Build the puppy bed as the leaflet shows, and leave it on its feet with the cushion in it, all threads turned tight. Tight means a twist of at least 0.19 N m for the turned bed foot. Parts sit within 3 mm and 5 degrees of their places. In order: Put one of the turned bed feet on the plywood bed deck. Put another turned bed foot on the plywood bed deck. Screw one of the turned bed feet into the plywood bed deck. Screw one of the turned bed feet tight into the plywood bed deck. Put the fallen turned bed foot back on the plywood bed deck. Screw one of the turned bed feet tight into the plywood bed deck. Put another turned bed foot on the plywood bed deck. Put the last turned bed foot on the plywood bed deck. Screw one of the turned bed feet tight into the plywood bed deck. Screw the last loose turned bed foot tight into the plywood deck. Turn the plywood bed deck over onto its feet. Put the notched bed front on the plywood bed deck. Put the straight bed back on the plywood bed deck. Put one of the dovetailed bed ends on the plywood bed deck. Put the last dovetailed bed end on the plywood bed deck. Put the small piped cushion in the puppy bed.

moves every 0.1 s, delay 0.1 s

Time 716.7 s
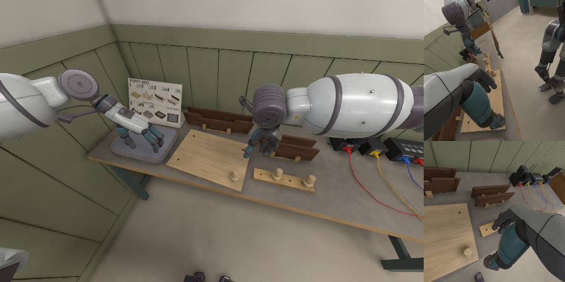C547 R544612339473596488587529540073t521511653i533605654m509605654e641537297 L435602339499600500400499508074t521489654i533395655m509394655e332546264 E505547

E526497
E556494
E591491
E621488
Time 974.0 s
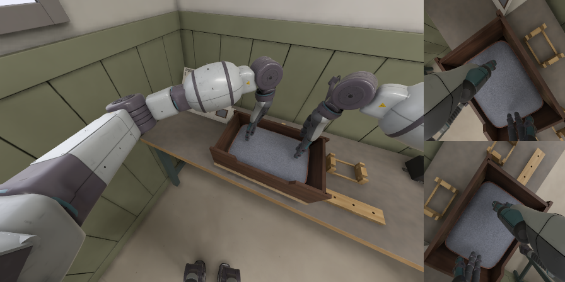C550 R573602351430562535555579472034t572628592i538677619m506689626e667547250 L566602355570562465555421472034t572372592i537326624m506310625e435572342 E505550

R529464486 L492464505i501496495m500500501
R531464484 L491463504
R531463484 L491463504
R531463485 L490463505i500501500
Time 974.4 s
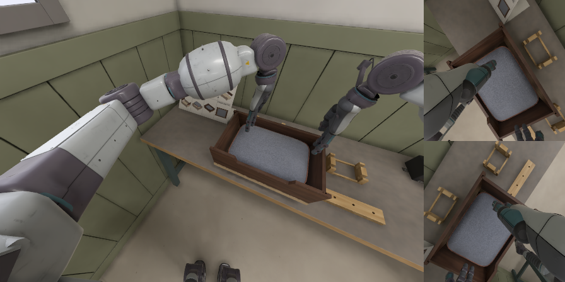C550 R585588345430562536555579472035t572628592i538677619m506689626e670542238 L562587356570562465555421472034t572372592i537326623m506310626e433564344 E505550

R531463485 L490463506i500501500
R527468487 L492467505i500501500
R516481492 L496481503i500494492
L499495501
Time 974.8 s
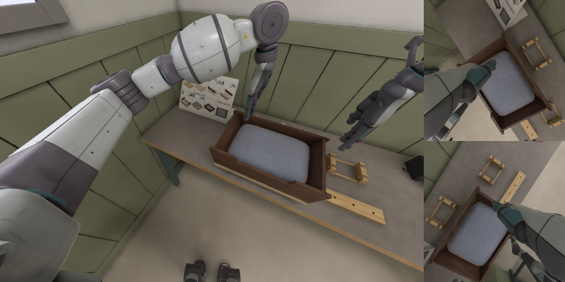C550 R597573340430562536555579472035t572628592i538677619m506689626e671539228 L559573358570562465555421472032t572372592i537330628m506310626e432556345 E505550

R500501501 L500501501
hold
hold
Li500501500
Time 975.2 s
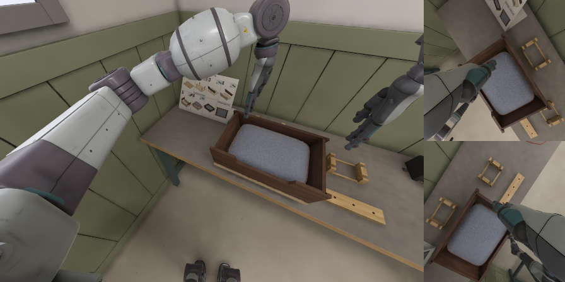C550 R597573339430562535555579472035t572628592i538677619m506689626e671539228 L559573358570562464555421472034t572372592i537326624m506310626e432556344 E505550

Li501497495
R499500500 L499500500
R499500501 L499500501
hold
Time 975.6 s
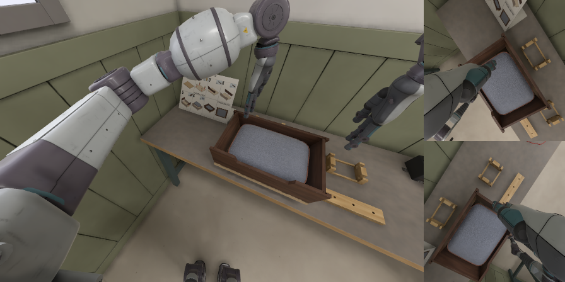C550 R597573339430562535555579472035t572628592i538677619m506689626e671539229 L558572358570562465555421472033t572372592i537327625m506310626e432557345 E505550

hold
R490515505 L507515497e504512499
R480530510 L513530493i500501500
R475540513 L516540492i500496495
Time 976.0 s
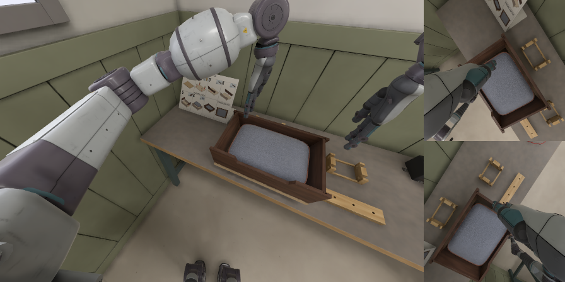C550 R594577341430562535555579472035t572628592i538677619m506689625e671541233 L560576358570562465555421472034t572372592i537326624m506310626e434561345 E505550

R475537514e497506521 L516536494
R475536513 L516537493
R475536511 L515538491i500501500
R477536510 L514537491i500501500
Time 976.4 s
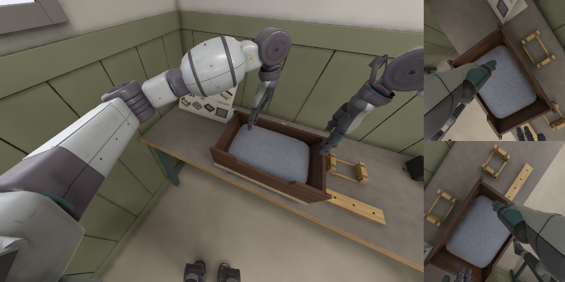C550 R583594347429562535555579472035t572628592i538677619m506689625e669544241 L567594354570562464555421472034t572372592i537326624m506310626e437568343 E505550

R479535510 L513535492i500501500
R486532508 L509532496i501494492
R493529504 L504528498500500500500
R497524501 L500524500
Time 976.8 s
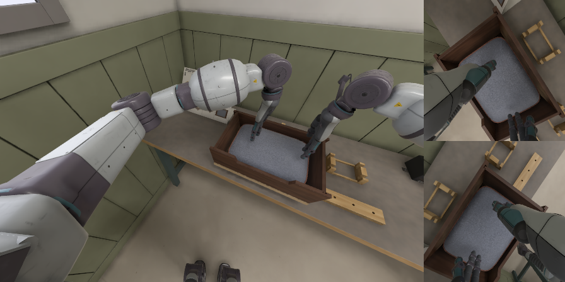C550 R576608350429562535555579472035t572628592i538677619m506689625e667549247 L571607352570562464555421472033t572372592i537327625m506310626e439575341 E505550

R498520500 L498520500
R497513501 L496515501m500499498
R495508503 L495511503i500501500
R493503505 L493505505i500497495m500500499
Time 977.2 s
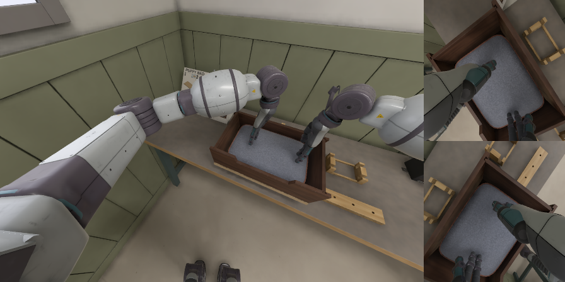C550 R575613350429561535555579472035t572628592i538677619m506689625e667551250 L570613353569563464556422471034t572372592i537326624m506310626e438577341 E505550

R492501505 L492502505
R492500504 L491502504m501499499
R493499503m500500501 L492501504m501497497
R495498503m500499501 L495500503m500496496
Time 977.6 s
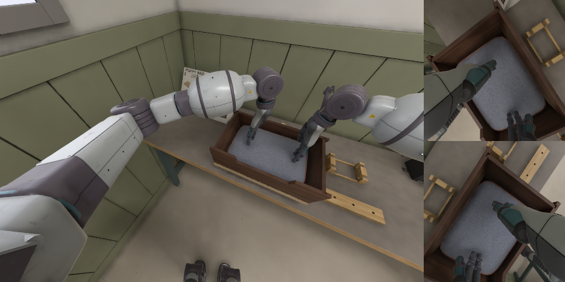C550 R572614352430562535555579472035t572628592i538677619m506690625e666552253 L567613354569563465556422472032t572372592i537326624m507314629e436577340 E505550

R497496502e500496502 L497498502i500501500
R499490501 L499491501i501496495
R500482500 L499482501500499499500
R502477499m500501500 L499476500
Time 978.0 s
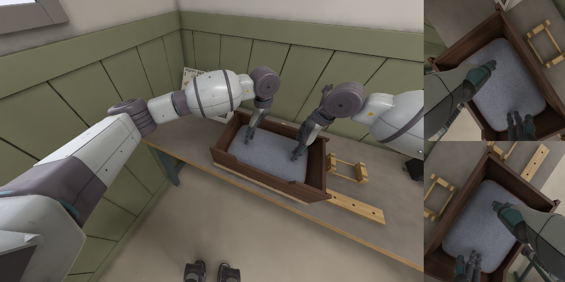C550 R571611352430562535555579472034t572628592i538677619m506689626e666550253 L566611354570562464555422472033t572372592i537327625m507310625e435576340 E505550

R505474497 L498474500i500501500m500501501
R514471493 L496470502i500501500
R522467490 L494466504i500501500
R528464486 L492464504i501494492
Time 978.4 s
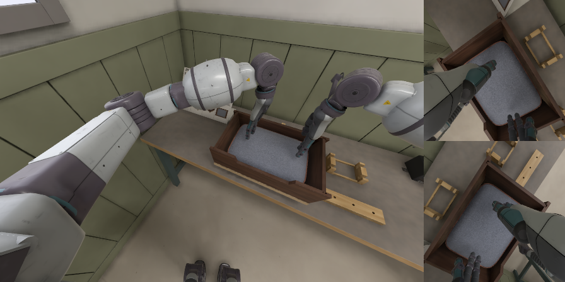C550 R575600350430562536555579472035t572628592i538677619m506690626e668546248 L565599355570562465555421472032t572372592i537329628m507311626e434570342 E505550

R530463484 L492463504e498485504
R531463484 L491463504
R531463485 L491463505
R531463485 L491463506
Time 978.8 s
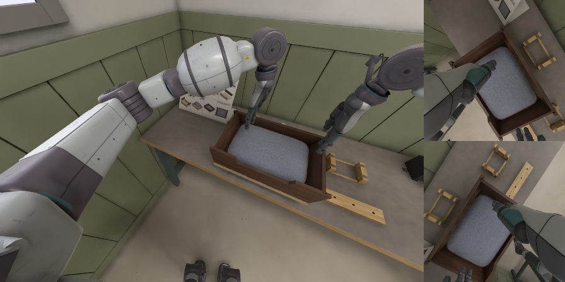C550 R587584344430562536555579472035t572628592i538677619m506690626e670541235 L561584357570562465555421472033t572372592i537326624m507311626e433562344 E505550

R529466486 L491466506i500501500
R519478491 L494478503i500497495
hold
hold
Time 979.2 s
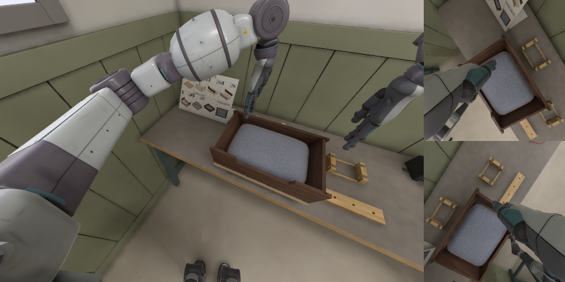C550 R597573339430562536555579472035t572628592i538677619m506690626e671539229 L558572359570562465555422472033t572372592i537328626m507311626e432557345 E505550

hold
hold
Li500501500
Li500496495
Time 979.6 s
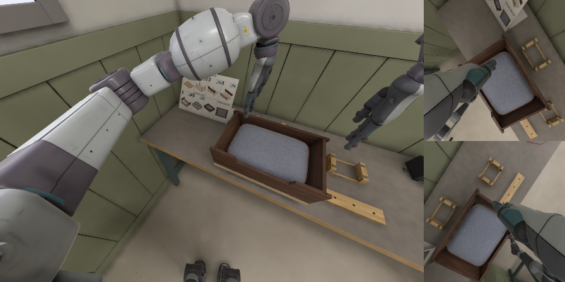C550 R597573339430562535555579472035t572628592i538677619m506690626e671539228 L558572358570562465555421472033t572372592i537326624m507311626e432557344 E505550

hold
hold
Li500501500
Li500501500
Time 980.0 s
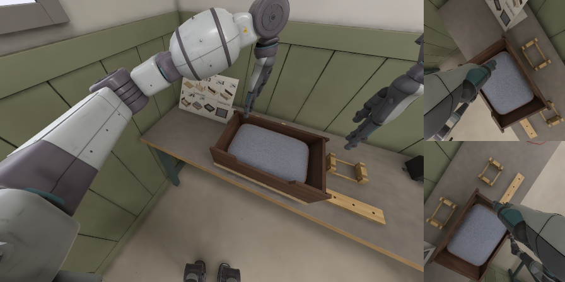C550 R597573339430562535555579472035t572628592i538677619m506690626e671539229 L559572358570562465555421472034t572372592i537325623m507311626e432557345 E505550

Li500501500
Li501494492
hold
hold
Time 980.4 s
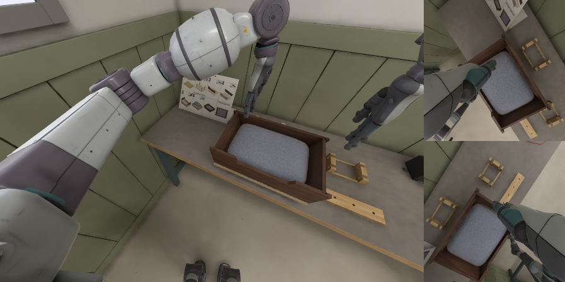C550 R597573339430562535555579472035t572628592i538677619m506690626e671539229 L559572358570562465555421472032t572372592i537328626m507311626e432557345 E505550

hold
hold
Li500501500
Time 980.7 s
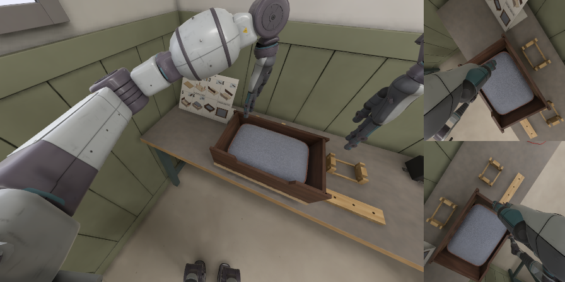C550 R597573339430562535555579472035t572628592i538677619m506690626e671539228 L559572358570562465555421472033t572372592i537326624m507311626e432557345 E505550

Li501496495
hold
hold
Li500501500
Li500501500
Li500501500
Li501494492
hold
hold
hold
Li500501500
Li500497495
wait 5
Li500501500
done
